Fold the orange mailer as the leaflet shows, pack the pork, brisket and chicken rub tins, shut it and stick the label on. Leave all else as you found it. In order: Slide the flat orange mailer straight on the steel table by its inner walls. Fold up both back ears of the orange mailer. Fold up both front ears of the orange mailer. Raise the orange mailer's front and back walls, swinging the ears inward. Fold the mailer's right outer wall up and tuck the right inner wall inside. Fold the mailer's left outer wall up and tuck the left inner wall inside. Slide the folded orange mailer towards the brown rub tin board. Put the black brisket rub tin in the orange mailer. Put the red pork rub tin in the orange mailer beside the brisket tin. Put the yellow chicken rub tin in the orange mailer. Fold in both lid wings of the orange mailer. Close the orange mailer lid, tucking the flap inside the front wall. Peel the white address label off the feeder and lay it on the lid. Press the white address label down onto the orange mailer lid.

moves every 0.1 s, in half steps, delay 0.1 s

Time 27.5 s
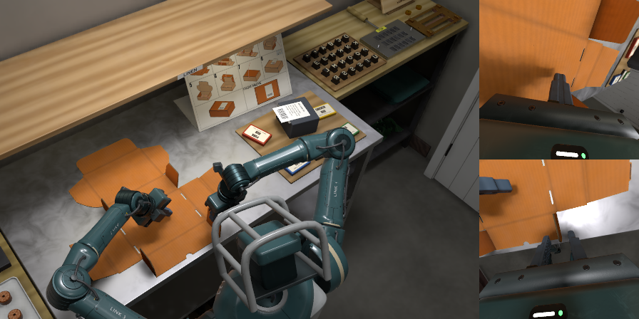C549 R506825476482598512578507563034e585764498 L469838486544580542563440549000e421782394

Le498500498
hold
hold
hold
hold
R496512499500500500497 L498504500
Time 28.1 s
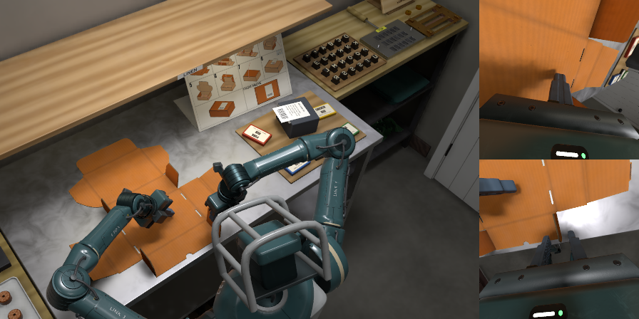C549 R506825477482598512578507563034e586764499 L470838487544579543563439548000e421783394

R494524499 L496510501
R496532499500498500497 L496522501
R500532500 L498528500
R500520500500500500497 L500520500
R500508500 L500514500500500500500
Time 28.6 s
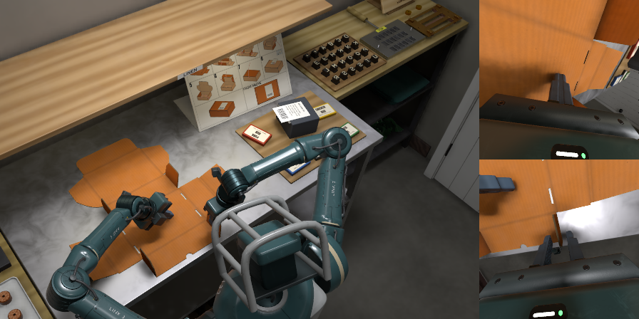C549 R505831476482598512577507563028e584766500 L469841487544579543563438548000e420785394

R500502500500500500497
hold
R500500502500500500497
hold
R500500502500500500497
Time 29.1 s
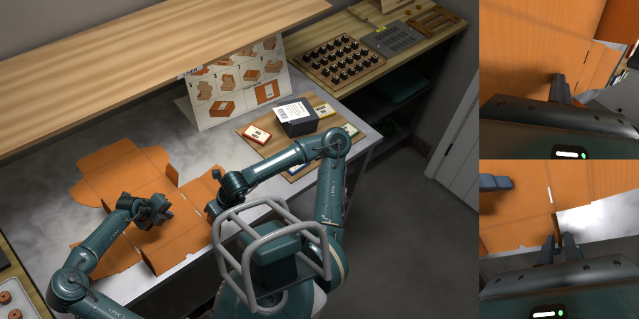C549 R506832476482598512577507563019e583766500 L469842487545578544563438547000e420785394

hold
R498500500500500500497
hold
R500500502500500500497
hold
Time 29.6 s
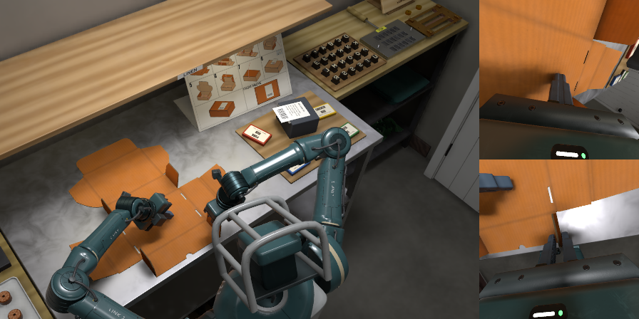C549 R505832476482598512577507563013e583766500 L469842487545578544563438547000e420785394

R500500502500500500497
hold
R500502500500500500497
hold
R500502502
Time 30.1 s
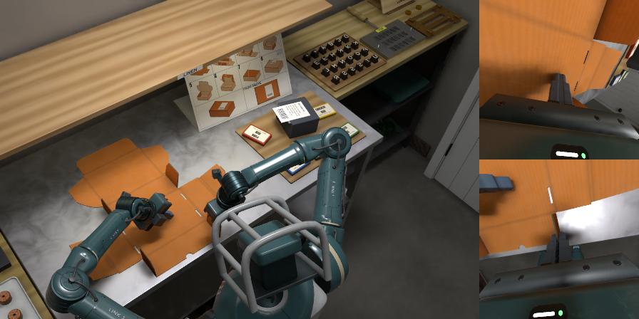C549 R505832476481597512577507563002e583766500 L469842487545578544563438547000e420785394

R497500503498500498500
R486490517495500493500
R472478533490500488508
R460476542490500488500e466498498
R455480545494502490500
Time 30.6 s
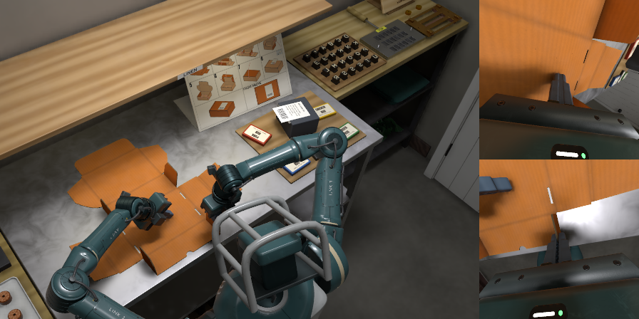C549 R503830479489599507577505563002e580767501 L469841488544578545562438547000e420785394

R455494545494502490508
R454506547492502490500
R459518546490500490500
R461528545490500490500
R466538540490502490500
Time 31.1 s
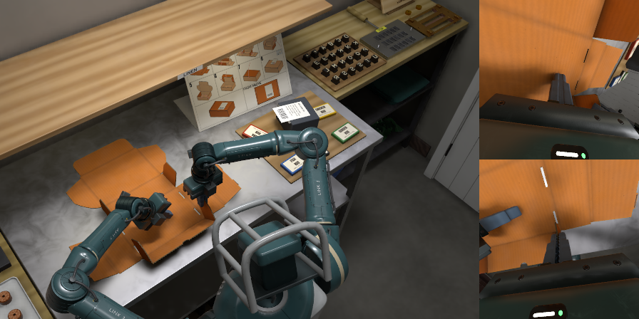C549 R493829490501600498577501563003e567769502 L469842487544578545563438547000e420785394

R472542533490502492537
R483530521493502494500
R494510507 L505514495
hold
hold
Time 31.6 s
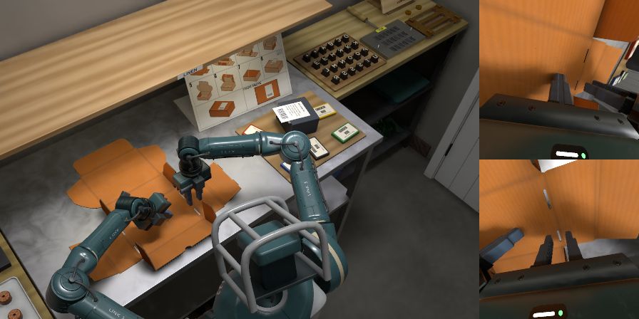C549 R488836497508599490578500563030e558776503 L469842487544578545563438547000e420785394

R500500502
R497496505502500502497
R479474528503500505500e490488492
R459452552506500510500e476486486
R451448565508500512500e468492487
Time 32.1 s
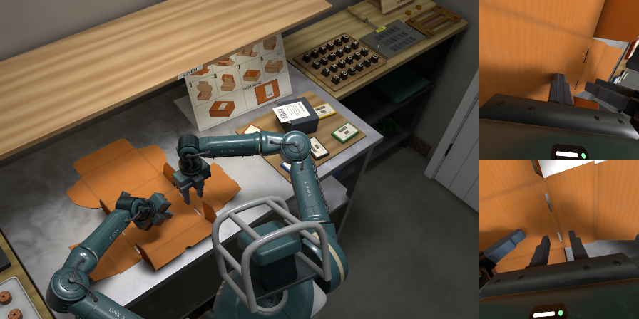C549 R486834500506599491578501563037e558775503 L469842487544578544563438547000e420785394

R447456570508500512500e460502487
R442474575508500512500e450512487
R442490575508500512497e444518485
R451500561508500512500
R466504543508500512500
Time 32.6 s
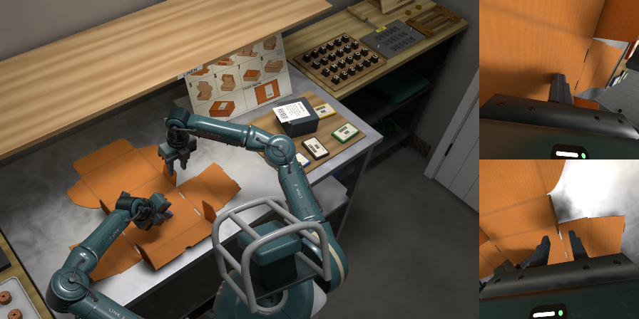C549 R471824519495600498578505563035e546776499 L469842487544578544562438547000e420785394

R480504524
hold
hold
hold
hold
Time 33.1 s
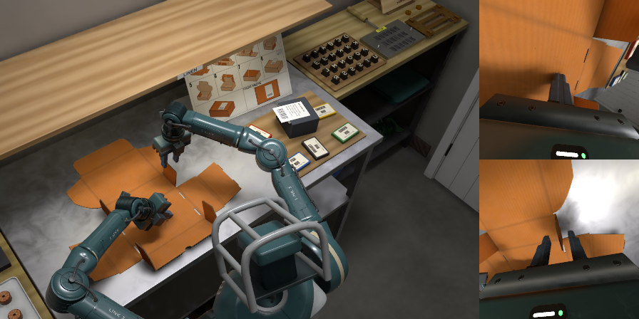C549 R466824525490600501577507563034e542778498 L469842487544578544563438547000e420785394

hold
R493514503500500500497
R487528503
R489536502500498500497
R496534501500496500500
R500522502500496500497
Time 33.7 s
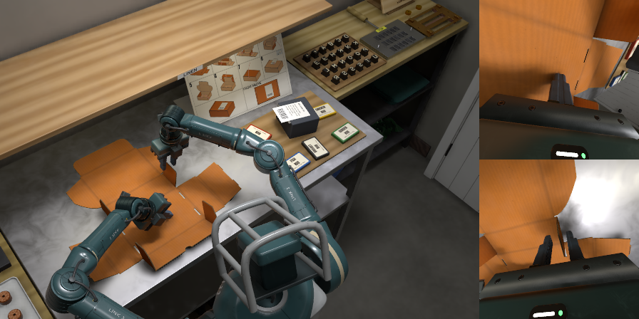C549 R464829525490600501577507563028e540781498 L469842487544578544562438547000e420785394

hold
R500500500500500500497
hold
R500500502500500500497
hold
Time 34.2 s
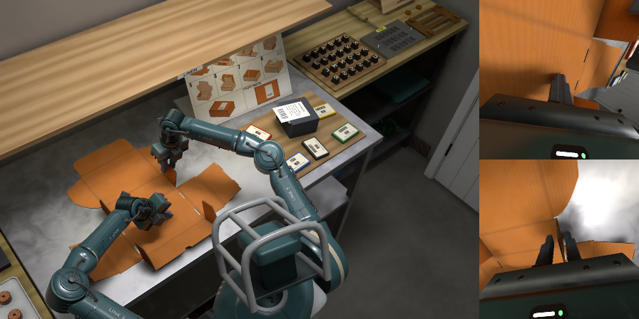C549 R464832525490600501576507565022e540782499 L469842487544578544563438547000e420785394

R500502500500500500497
hold
R500500502500500500497
hold
R500500500500500500497
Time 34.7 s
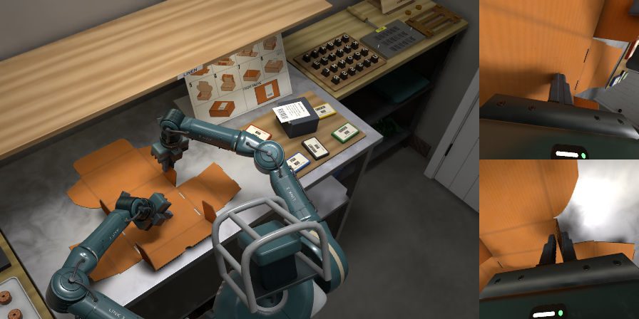C549 R464832525490600501576507565013e540782499 L469842487544578544563438547000e420785394

hold
R500500500500500500497
hold
R500502502500500500497
hold
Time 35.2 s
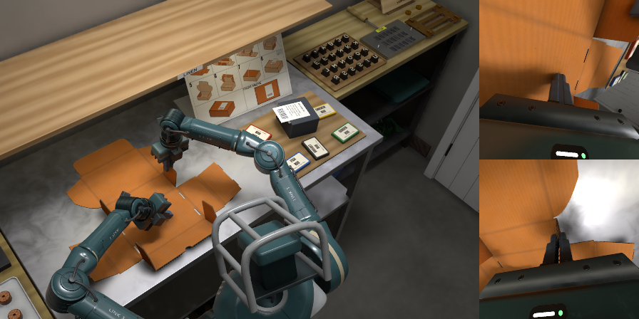C549 R464832525490600501576507565004e541782499 L469842487544578544563438547000e420785394

hold
R500500498
R512488484506500501500
R526478467509500504507
R535474453509498504500
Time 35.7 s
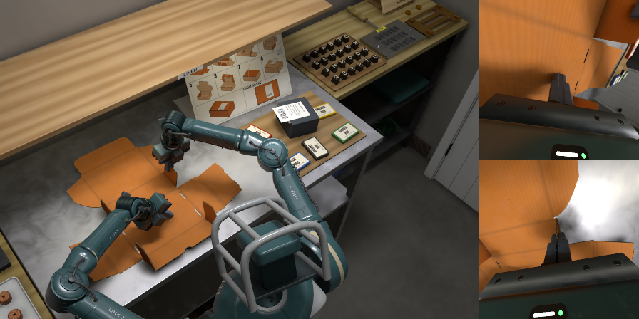C549 R466831524489599506576505564002e543780500 L469842487545578544563438547000e420785394

R535482446508498502507
R535494446508498502500
R535506446507498504500e547472500
R534520448507498504500
R536532451507498504500
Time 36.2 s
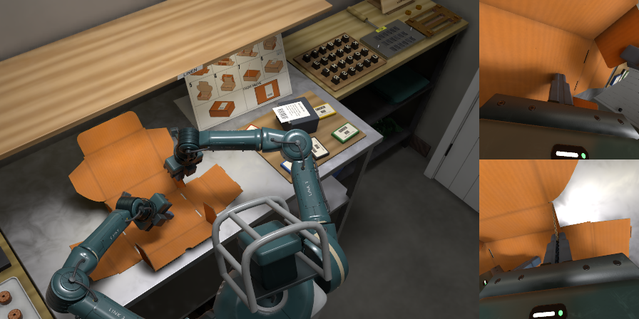C549 R475828512484597518577501564003e558771501 L470842487545578543563438547000e420785394

R532544456505498505500
R526548465503498505500 L498512500498498502500
R515536477 L492500488496494501500
L487488477494490501500
R501510496498498498500 L484478470488480497500e505462470
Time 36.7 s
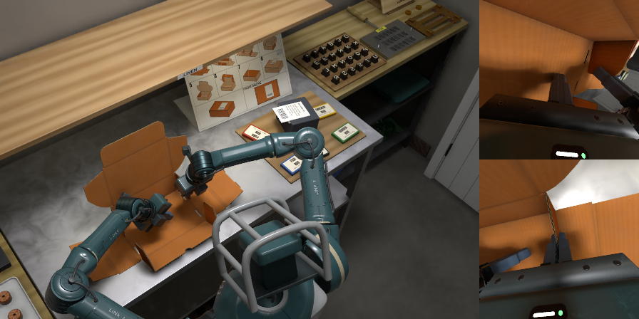C549 R482835504479595524576500564003e566769502 L469841485544579543561439550000e420784393

L486468470484470496540
L489470469482466498540
L489472467482466498540
L491472467482466498540
L495472468482466496540
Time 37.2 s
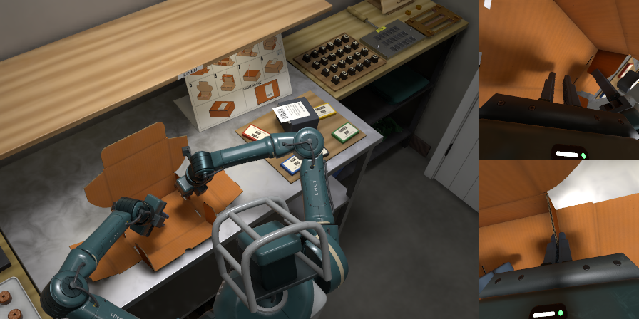C549 R482835504479595524576500565003e566769502 L465833476533584543542447573021e423772385

L497472467482466496540
L497474467482466498540e528454478
L497474467482466498540e530454478
L497472467482466496540
L495474466482466496540
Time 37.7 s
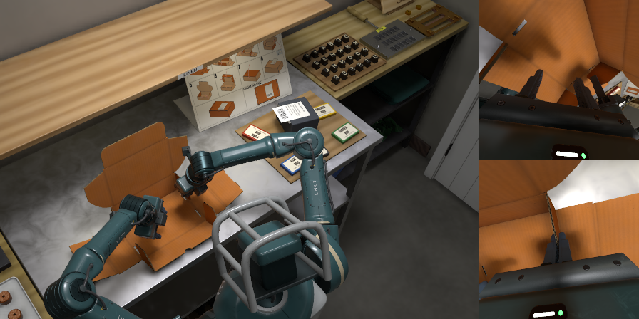C549 R482835504479595524576500565003e566769502 L464825467522590537513460591066e429760378

L496476464482466498540
L491478465482466498500e513484480
L486482464482466496500e502496482
L479488465482466496500e492504482
L475494466482466498500e491508486
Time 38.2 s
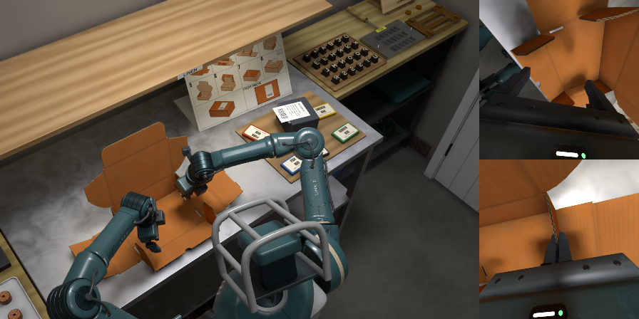C549 R482835504479595524576500565003e566769502 L462819456514595527481475595110e433755372

L470504469482466498500e486514489
L467508472482466496500e488512491
L469514475482466496500e491510496
L472520477482466498500e487514501
L483524486482466498500e493508513
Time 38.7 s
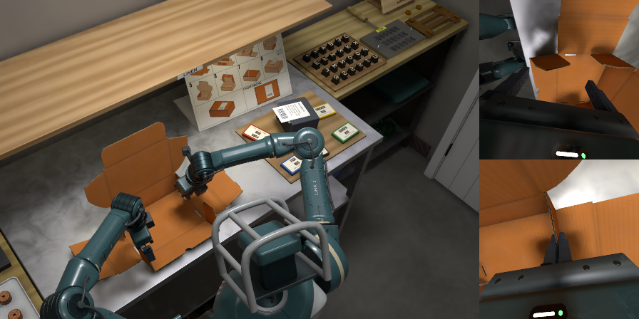C549 R482835504479595524576500565003e566769502 L454821448509598515450492586110e430757369

L493522496484468498500
L500512502490482500500
L500504500498494500500
L500502500
hold
